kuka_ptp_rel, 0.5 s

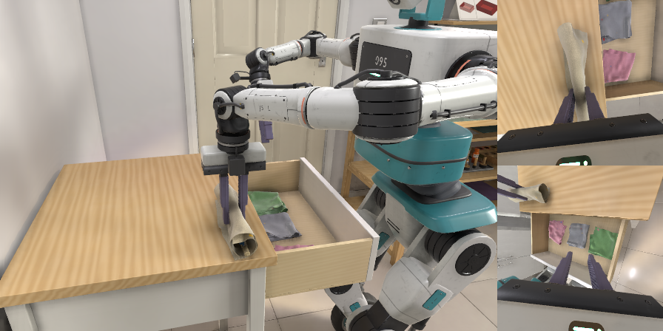R joints 73 87 -79 121 -66 69 28, 345 -259 880, 0 53 -85, 0 -85 -53, 39. L joints 92 22 -100 81 93 -81 -31, 516 96 832, 0 0 -100, -100 -1 0, 24. Torso joints 305. Base. Camera 636 778 1270, -20 -89 -41, -98 22 0

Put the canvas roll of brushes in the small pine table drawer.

R: PTP_REL {A1 0.01, A2 -0.05, A3 0.01, A4 -0.04, A5 0.00, A6 0.03, A7 0.02}
L: PTP_REL {A1 -0.17, A2 -0.13, A3 0.17, A4 -0.60, A5 0.27, A6 -0.05, A7 -0.52}
L: GRIP(15.2)
